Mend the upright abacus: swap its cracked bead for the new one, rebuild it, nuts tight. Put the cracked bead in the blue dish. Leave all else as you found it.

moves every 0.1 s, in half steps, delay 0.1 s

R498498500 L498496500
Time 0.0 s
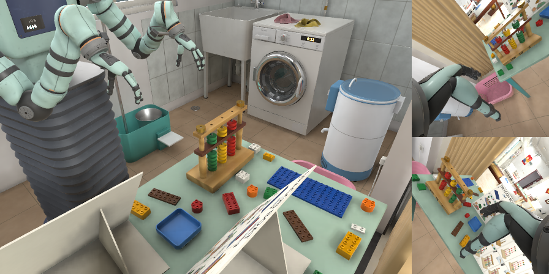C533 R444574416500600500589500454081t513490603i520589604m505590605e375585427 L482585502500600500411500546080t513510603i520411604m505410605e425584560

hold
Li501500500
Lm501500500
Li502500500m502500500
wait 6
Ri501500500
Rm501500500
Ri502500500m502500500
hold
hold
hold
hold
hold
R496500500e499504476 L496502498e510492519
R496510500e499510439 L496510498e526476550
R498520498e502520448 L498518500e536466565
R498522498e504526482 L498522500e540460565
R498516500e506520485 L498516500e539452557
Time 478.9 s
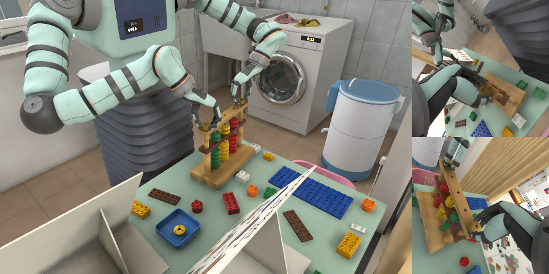C533 R498596412499600500598501480017t510524604i520555605m505552604e410568384 L526596451500600500587499549019t513478604i520446605m505447605e549561534

R501498506498606498500t506517495e566562574 L502494502500606500500
R503498506498602500500 L502496502500600500500
R503498506498594500500e566590657 L500496504500592500500
R503498508496564500500 L500496504500564498500
R501500510496526502500 Lt501487497
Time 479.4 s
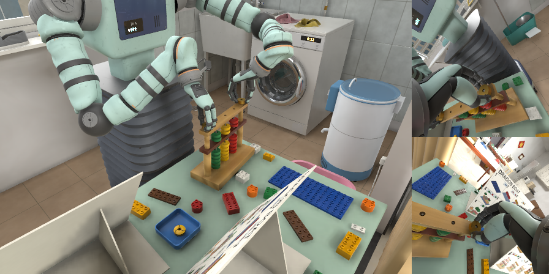C533 R498595412501600501543501410017t510524604i520555605m505553605e425587410 L526596451499600500591501459019t513478604i520447605m505447605e550553512

Rt507516495i498491497 Lt501491498i499507498m500504499
R502500504 L500496502500500500500t501490498
Lt501488497i499508498m500505498
L502496502t501485496i499509497m500506497
hold
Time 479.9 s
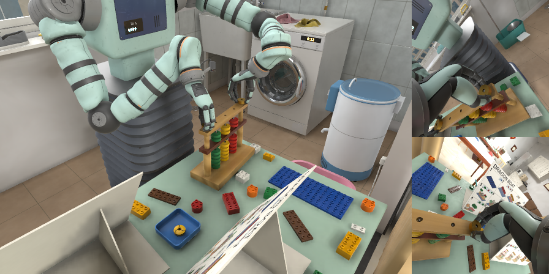C533 R497596412500600500537499407017t511525604i520556605m505553605e427591419 L526596451500600500589500454019t512479604i520447605m505447605e550552509

Rt503509498i499494499m500497499 Lt501492498i499505499m500503499
Rt500501500i500499500m500499500 L500496504500498500500t500499500i499500500m500500501
R501496506500490500500t500499500i500501500m500501500 L500494504500490500500t500501500i500499500m500499500
R501494506500476500500t500498500i500501500m500502500 L502492502500476500500t500502500i500498500m500498500e500510514
R502494504500456502500t501498500i500502500m500502500 L502492502500456500500t501502500i500498500e500518530
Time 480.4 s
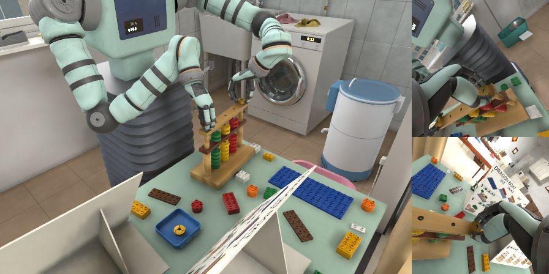C533 R498595413501600499542499409021t511523604i520557606m505555605e427590417 L526595451500600500591500459022t512480604i520446606m506446606e550552510

R502494502502428502500t501498500i500503500m500502500e460424368 L500494502500430500500t501503500i500497500m500498500e502526553
R500494502502410500500t501492500i500507500m500507500 L498496502500412500500t501507500i500491500m500492499
R498494502502404500500t501492500i500505500m501508500 L498498502500404500500t500504500m500491499
R498494500502402500500t501493500m501506500 L498498502500404500500m499492499
R498496500502402500500t501498500 L498498502498406500500m500498500e489526571
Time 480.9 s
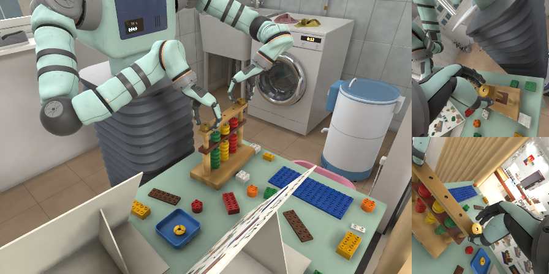C533 R498595413499600499592501462036t512515605i520564606m505563605e416573389 L526595451500600501595499532037t513486604i521437606m506436605e550558525

R498496500502404498500 L498498500498404500500
R498496498502404498500t500501500e485466476 L498498500498404500500
R500496498502404500500 L498496502498406500500m500501500e485520544
R500498500502404500500 L498498502498406500500
R500498498502404500500e541482497 L498500500498404500500e480528512
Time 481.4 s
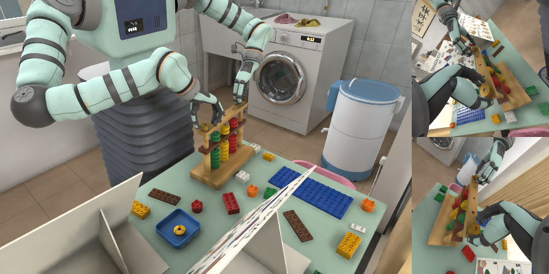C533 R498595413499600499581501558037t513514605i520564606m505565605e411561379 L526595451500600501524499597038t512486604i520436606m506435605e546564543

R500496498502404500500 L498498500498404500500
R500496502502404500500 L496498502498404498500e473542473
R500498502500404500500 L496498502500404498500
R500498502500414500500 L498498500498416498500
R500500502500438500500 L498500498498438498500
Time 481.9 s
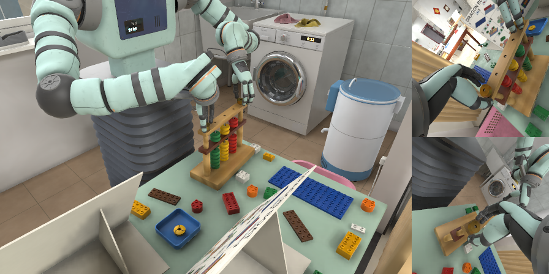C533 R498595413500600500507500600037t513514605i520564606m505565605e428555381 L526595451499600500440500580038t512486604i520436606m505435605e539575536

R500500502500464500500 L496500500500464498500
R498498502500484500500 L496498502500486498500
L498498502500496498500
hold
hold
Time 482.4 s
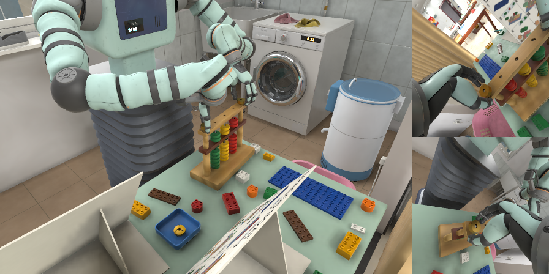C533 R498596413500600500490500599037t513514605i520564606m505565605e432554382 L526596451500600500428500569038t512486604i520436606m505435605e536578532

hold
hold
R500498500
L498498500
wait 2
R496496502t500503500i500497500m500498500 L498496502t500498500i499504499m500502500
R496496503t500505500i500494500m500495500 L496496503t500495500i499506499m500505500
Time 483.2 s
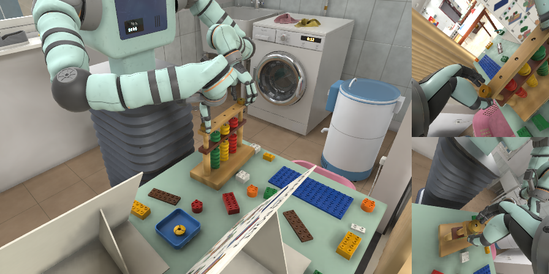C533 R498596413500600500490500599037t513514605i520564606m505565605e432554382 L526596451500600500428500569038t512486604i520436606m505436605e536579532

R496496503t500505500m500495500 Li500506500
Rt500505500i500494500m500495500 Lt500496500m500505500
Rt500504500i500494500m500495500 Lt500496500i500504500m500505500
Rt500504500i500494500m500495500 Lt500496500i500505500m500505500
Rt500505500i500499500m500495500 Lt500496500i500505500m500505500
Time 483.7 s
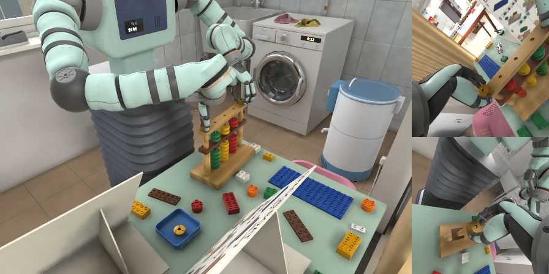C533 R498596413500600500490500599024t513520605i520556606m505557605e432554382 L526596451500600500428500569024t513480604i520443605m505443605e536579532

Rt500500499i500500499m500495500 Lt500496500i500499500m500499500
Rt500503499i499495499m500499499 Lt500497499i499502499m500501499
R498498500500502500500t501509498i499491498m500496498 L498498502500502500500t501491497i499505498m500504498
R498498500500514500500t501513497i499490498m500495497 L498496500500514500500t501486496i499509498m500508498
R498498500500530500500t501513497m500494498 L498496500500530500500t501485496i499509498m499508498
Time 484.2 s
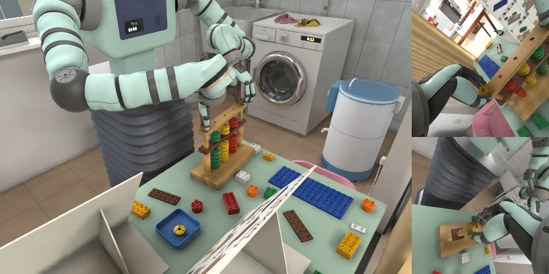C533 R498596413500600500495500600020t513522604i521555606m506555605e430555381 L526596451500600500431500572020t513477604i520445605m506445605e537578533

R498498500498560500500t501514496i498490497 L498496502500560500500i499509498
R498496500498588500500t502515496m499493498e432526492 L498496502500588500500t501485496m500507497
R498496500500598500500t502517495i498489497m499493497 L498496502500598502500e533450546
R496498500500600498500 L500496502500600502500
R496498500500600498500t503517495i498490497 L500496502500602502500
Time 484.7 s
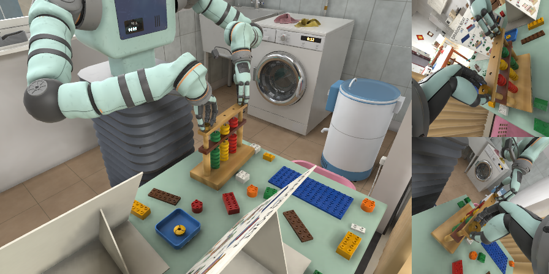C533 R498596413499600499560501580019t512522604i521554606m505553605e418559379 L525596451500600501493499600019t513477604i520446605m505445605e544568542

R496498500500600498500e457520505 L500496500500600502500e522468487
R496498502500600498500 L500496500500600502500
R498498502500598498500e496532520 L500496500500598502500
R498498502500582498500 L500496500500582502500
R498496502500564500500 L498496500500564500500
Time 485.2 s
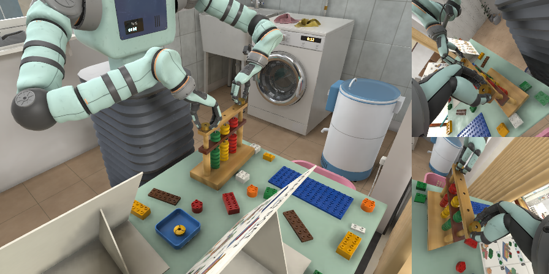C533 R497596412500600500600500499019t512523604i521554606m505554605e408565381 L526596451500600500576500565019t514477604i521446605m506445605e550559537

R500498502498554500500 L498496502500556500500
R500498502498554500500 L498496502500554500500
R498496502500554500500 L498496500500554500500
R500496504498554502500 L500496500500554500500t498490497i499505498m500505498
R500498504498554502500 L498496502500554500500t497489497i499506498m500506498
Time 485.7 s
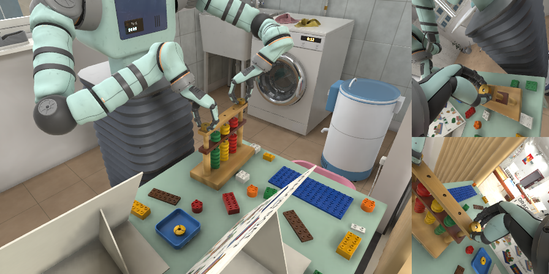C533 R497596412500600500582500443019t511523604i521554606m505553605e416573389 L526596451499600500599501512019t515477604i520446605m506445605e551555523

R500498502498550500500t505516495i498489497 L498496502500550498500t497487496i499507498
R500496502498530500500 L498496500500532498500t498485496i499508498m500507498
hold
L498496502t497487496i498507498
Lt497485495
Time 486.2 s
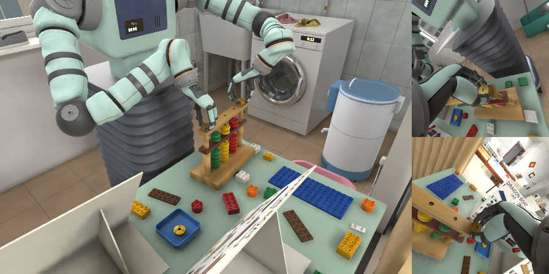C533 R497596412501600500567499425018t511522604i521554606m505553605e421578394 L526596451500600500599500487019t514477604i520446605m506445605e551553517

hold
R500496502500500502500
Rt503509498i498495498m500497499 Lt498492498i500504499m500503499
R498498502500498502500t500501500i500500501m500499500 Lt501500500i501500500m500501500
R498496504500490502500t500499500i500501500m500501500 L496496502500492500500t500501500i500499500m500499500e498508504
R497496506500478500500t500499500i500501500m500502500 L496496502500478500500t500502500i499498500m500498500e498512516
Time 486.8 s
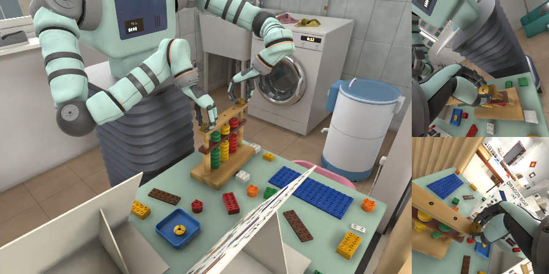C533 R497596412500600500569500427021t511521604i521555607m505554605e420577394 L526596451500600500600500490021t515479605i521445605m506444606e551554518

R497496506500470500500t500499499i500502499m500502499 L498496502500470500500t499502500i499498500m500498500
R498496504500466500500t500498500i500503500m500502500 L498496502500468500500t499502500i500497500m500497500
R498498502500466500500t501493500i500510499m500508500 L498496504500468500500t499507500i500493500m500493500
R498498502500466500500t501494500i499508499m501510500 L498498504500466500500t499505500
R498498500500466500500m501506500 L500500502500466500500
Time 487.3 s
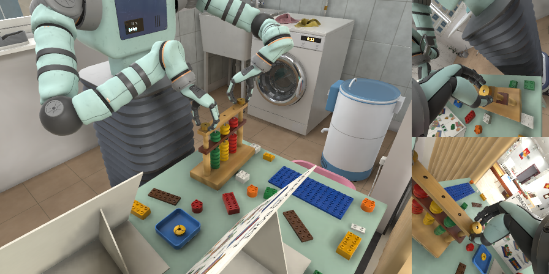C533 R497596413500600500586500449032t511517604i521561606m505561605e416573388 L525596451500600500598500518032t514483605i520439606m506439605e551555523

R498500500500468500500t501499500i499501500 L498500500500466500500t499501500
R498500500500476500500 L498500500500474500500
R498498500500488500500
hold
hold
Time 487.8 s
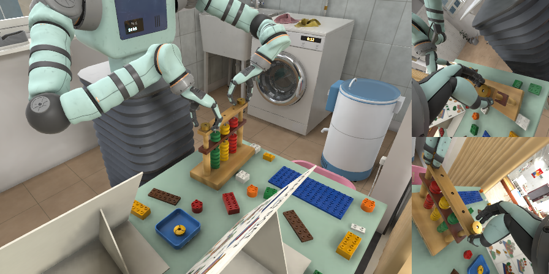C533 R497596413500600499595500469037t512514604i520564605m506565605e412569385 L525596451500600500592500538037t513486605i520436606m506436605e551557529

Rt500503500i500497500m500498500 Lt500496500i500503500m500503500
Rt500505500i500495500m500496500 Lt500494500i500506500m500506500
Ri500495500m500496500
Rt500504500i500495500m500496500 Lt500495500i500506500m500506500
Rt500504500i500495500m500496500 Lt500495500i500506500m500506500
Ri500495500m500496500 Lt500501500i500506500m500506500
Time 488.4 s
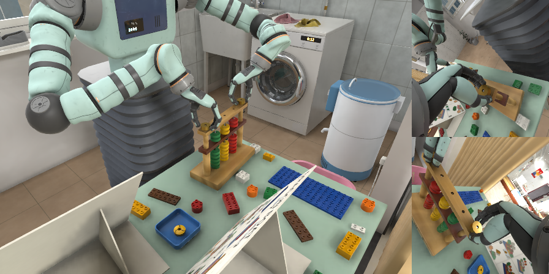C533 R497596413500600499595500469025t512520604i520557605m506559605e412569385 L525596451500600500592500538023t513480605i520444606m506444606e551557529

Rt500503500i500495500m500496500 Li500506500m500503500
Rt500504500i499500500m500496500 Lt500492498i500504499m499504498
Rt500499500m500495500 Lt502478494i499508497m499509496
Rt501505499i499494499m500498499 Lt503467487i498513494m499514493
Rt502517495i499488497m499493497 Lt504466485i497515493m499515492
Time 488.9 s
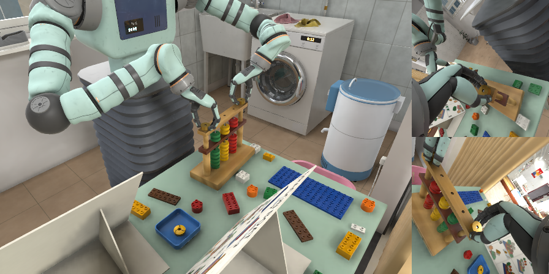C533 R497596413500600499595500469022t512521605i520557606m506556606e412569385 L525596451500600500592500538019t513479604i520447606m505447605e551557529

Rt502524492i499486496m499491496 L498496502t504467485i497517493m499516492
R498498502500502498500 L498496502500502500500
R498498502500520498500i498486495m500491496 L498496500498518500500
R498496502502536500500t503523492 L498496500498536500500t501471488i497515495m500514494
R500496502502542500500t504524491i497485495m500490496 L498496502500544500500t499475491i497513496m500512495
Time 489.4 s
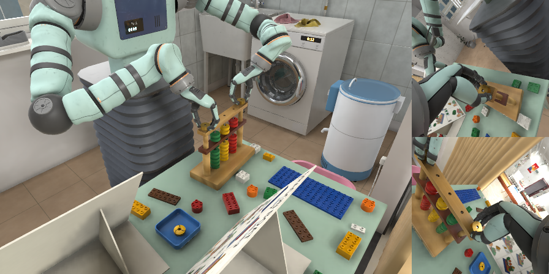C533 R497596413500600500589500455018t510524604i521554605m505554605e414571387 L526596451500600500597500525017t516477604i520447605m504447605e551556526

R500498502500546500500t506527489i497484494m499488495 L498496502500546500500t499472489i497515495m500513494
R498498502498546500500t507530487i497483494m499487494 L498496500500546500500t499469487i498517493m500515493
R498496502498542500500t507532486i497483493m499486494e533522530 L498496502500542500500t499468486i498518493
R500496502500526500500i496482493m500487494 L498496502500526498500t499470487i498517493m500513494
Rt506529488i496484494m500489495 Lt499469487
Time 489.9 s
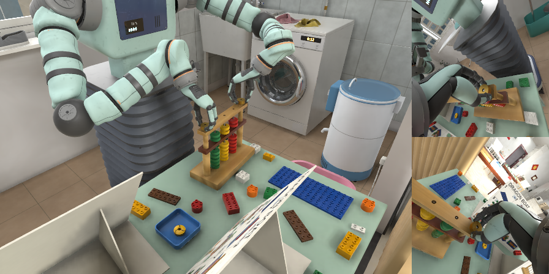C533 R497596413501600500568500427017t511524604i522553605m504553604e420577393 L526596451499600500599501489017t515477604i520446606m505448605e551554518

Rt506526490i496486495m500490496 Lt499468485i498518492m500514493
Rt506523492i497487496m500492497
Rt505518495i498490497m500494498 Lt499475490i498514495m500510495
Rt501506499i500496499m500498499 Lt499491498i498505499m500504499
R498496502500496502500t499500500i501500500m500500499 L498494504500496500500t500501500i499499500m499500500
